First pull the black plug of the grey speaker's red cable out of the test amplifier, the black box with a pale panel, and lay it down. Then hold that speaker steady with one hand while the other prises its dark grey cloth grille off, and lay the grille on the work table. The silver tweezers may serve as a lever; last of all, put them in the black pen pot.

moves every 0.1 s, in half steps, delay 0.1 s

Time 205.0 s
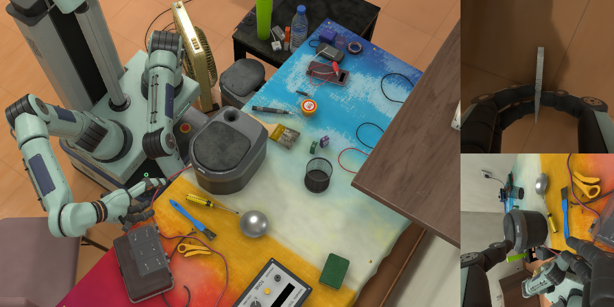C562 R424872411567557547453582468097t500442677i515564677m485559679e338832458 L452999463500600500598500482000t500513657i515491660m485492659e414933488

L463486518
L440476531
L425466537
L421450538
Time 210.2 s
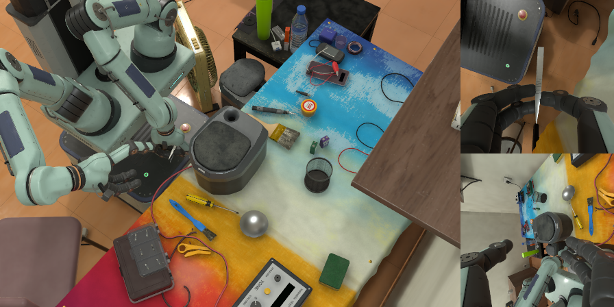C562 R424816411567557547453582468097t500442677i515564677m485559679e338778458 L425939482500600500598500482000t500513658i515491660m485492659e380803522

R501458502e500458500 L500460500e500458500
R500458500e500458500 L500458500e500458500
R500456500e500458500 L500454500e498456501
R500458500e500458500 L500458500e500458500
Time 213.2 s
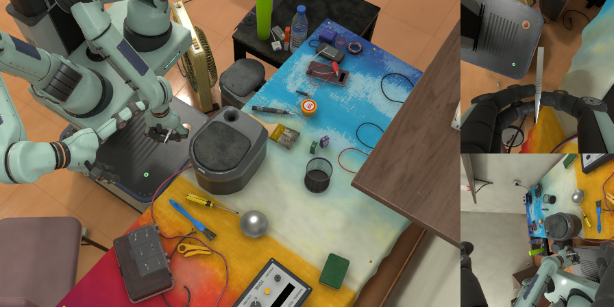C562 R424789412567557547453582468152t500381656i515618660m485618660e338750458 L425912482500600500598500482000t500513658i515491660m485492659e382775521

Le531482504
R503504500499498498500 L501490502
R507512502495492496500 L502470503502502499500
R511524504490486493500 L509446505502504499500
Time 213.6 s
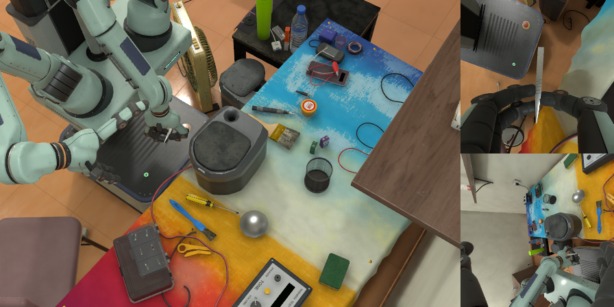C562 R425790412567557548455582465152t500381656i515618660m485619660e339750458 L426910483500600500598500481000t500513658i515491660m485492659e385772523

R516536508485480491500 L510422507503506498500
R517544509483478488500 L515404509505506496500
R520548510480474487500 L515394509505508496500
R520548510479474486500 L517392509508508497500
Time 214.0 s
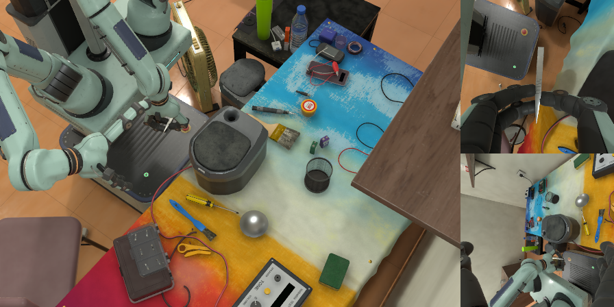C562 R428799414563557552469580449152t500381656i515618660m485619660e342750455 L428891484502600502597499476000t500513658i515491660m485492659e382764534

R523550510479472486500 L520392510508508497500e513458556
R520550510479474486500 L533398507509510495500e528460546
R520550510480474487500 L552406503511512494500e527476525
R520550510480474487500 L571422501512514493500e527492499
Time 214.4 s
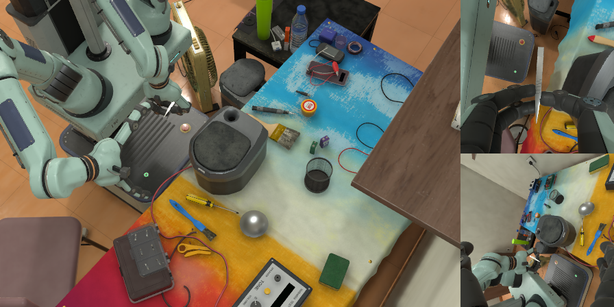C562 R433810416559559555489574433152t500381656i515618660m485619660e347752452 L436869486505600507595497469000t500513658i515491660m485492659e387756544

R522550509479472486500 L586438497515516493500e534500479
R523548510479472486500 L599452494515518493500
R523550510480474487500 L605464492515516493500
R520548510480474487500 L605474489514514492500
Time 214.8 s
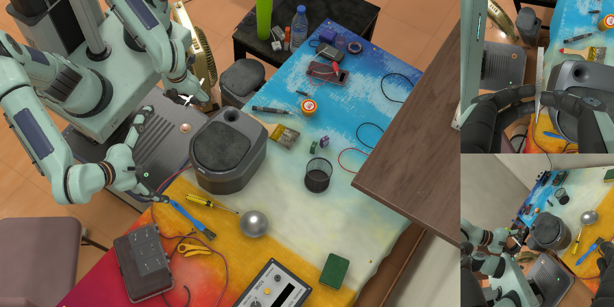C562 R437820418554562558511563423152t500381656i515618660m485619660e352753449 L455858485511598516591497458000t500513658i515491660m485492659e395757538

R520548510479474486500 L606486487514512492500
R520550510479474486500 L607498481514508492500
R520550510479474486500 L606510477513506490500
R520550510480472487500 L599520474513504490500
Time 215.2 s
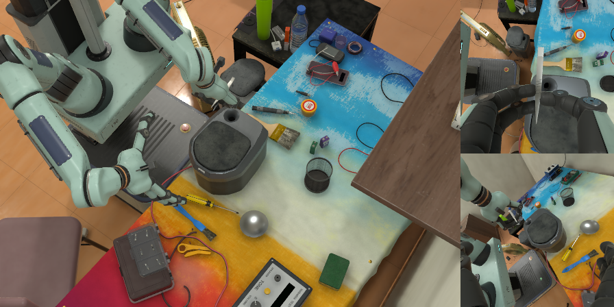C562 R441831420549565558532548419152t500381656i515618660m485619660e356755446 L478857482517595525588497452000t500513658i515491660m485492659e407764525

R521548511480472487500 L587530478510500490500
R521548511479474486500 L563536484507500492500
R521548511479474486500 L530538492
R520548513479474486500 L505530496t500497499i500508494m500505496
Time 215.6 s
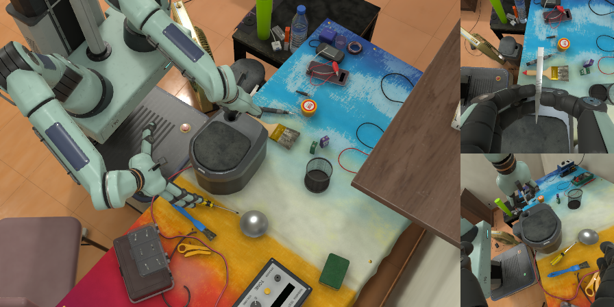C562 R445842422544569558553532421152t500381656i515618660m485619660e361757443 L491864479521593531587496451000t500513658i515491660m485492659e414773515

R520550510479472486500
R520550510479472486500
R521548511477474487500
R520546513480476487500
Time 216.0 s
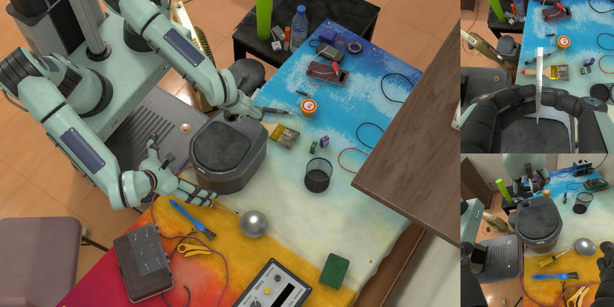C562 R450852424540573555570514430152t500381656i515618660m485619660e366760441 L491866478522593530587495451000t500513658i515491659m485492659e414774514

R519542511481476489500
R515536506484480489500
R510526507488486491500
R505514504494492495500
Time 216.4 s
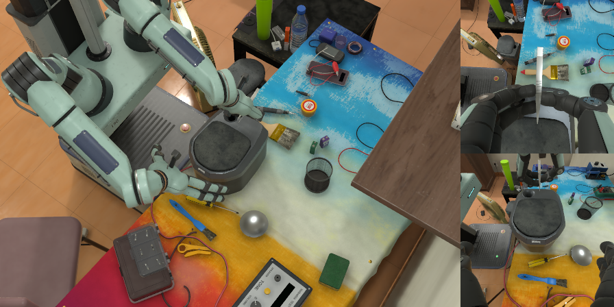C562 R453860426538576553581500441152t500381656i515618660m485619660e369761439 L491866478522593530587495451000t500513658i515491659m485492659e414774515

R503506500497498500500
hold
hold
hold
L499510498
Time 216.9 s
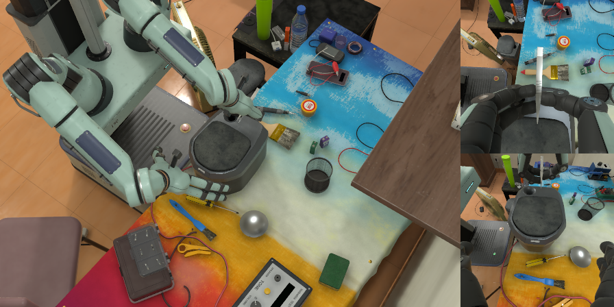C562 R453861426537577552581500442152t500381656i515618660m485619660e369761439 L491866478522593530587495451000t500513658i515491659m485492659e414774515

L495518496
L494522495
L494518495
L498512497
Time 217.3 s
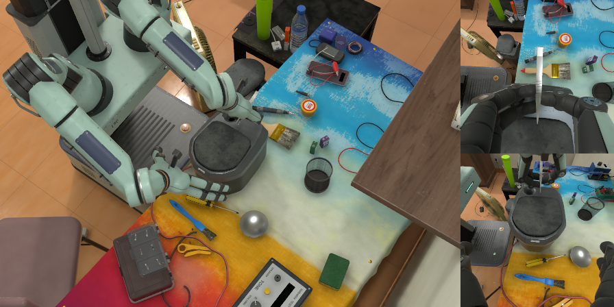C562 R453861426537577552581500442152t500381656i515618660m485619660e369761439 L490870477522593530587495451000t500513658i515491659m485492659e413775513

L500504500
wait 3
L500500500
L500502500
hold
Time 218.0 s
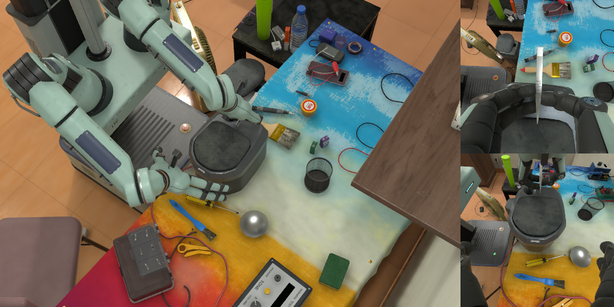C562 R453861426537577552581500442152t500381656i515618660m485619660e369761439 L490871477522593530587495451000t500513658i515491659m485492659e413776513

L500504500
L500504500
L500504500
hold
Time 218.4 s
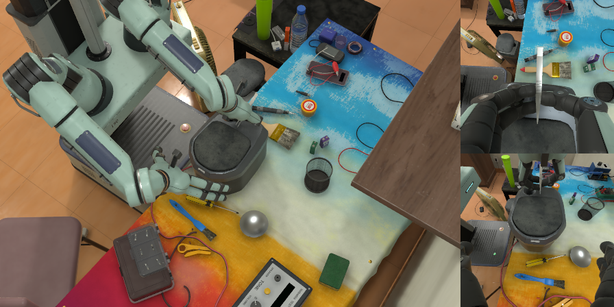C562 R453861426537577552581500442152t500381656i515618660m485619660e369761439 L490871477522593530587495451000t500513658i515491659m485492659e413776512

L500504500
hold
L500504500
hold
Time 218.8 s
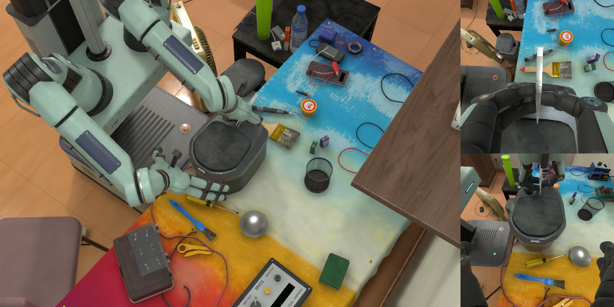C562 R453861426537577552581500442152t500381656i515618660m485619660e369761439 L490872477522593530587495451000t500513658i515491659m485492659e413776512

L498504501
hold
L500502500
hold
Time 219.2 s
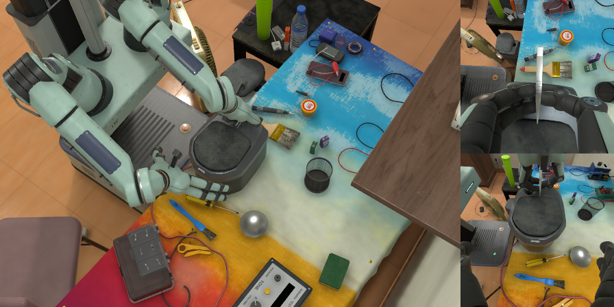C562 R453861426537577552581500442152t500381656i515618660m485619660e369761439 L490873477522593530587495451000t500513658i515491659m485492659e413776512

L501502502t500496499i500507496m500504498
hold
hold
L500500500
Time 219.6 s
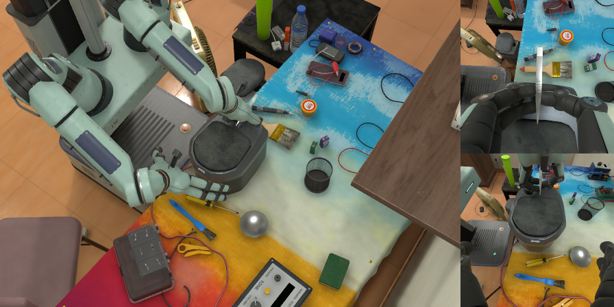C562 R453861426537577552581500442152t500381656i515618660m485619660e369761439 L490873477522593530587495451000t500513658i515491659m485492659e413776512

L499500498
L498500497
L496500495
L495500494
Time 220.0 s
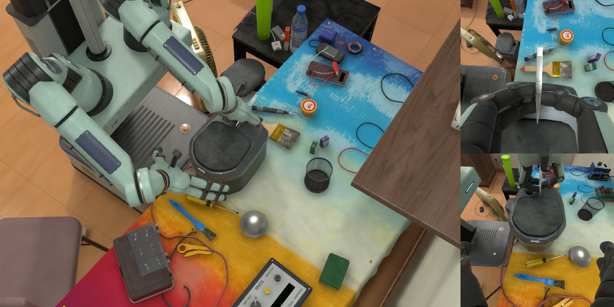C562 R453861426537577552581500442152t500381656i515618660m485619660e369761439 L490873477522593530587495451000t500513658i515491659m485492659e413777512

L495500494
L495500494
L495500494
L495500494
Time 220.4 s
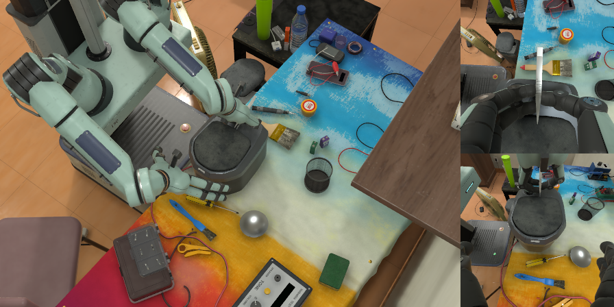C562 R453861426537577552581500442152t500381656i515618660m485619660e369761439 L489873476522593530587495451000t500513658i515491659m485492659e413777511

L495500494
L496500495
L500500500
hold
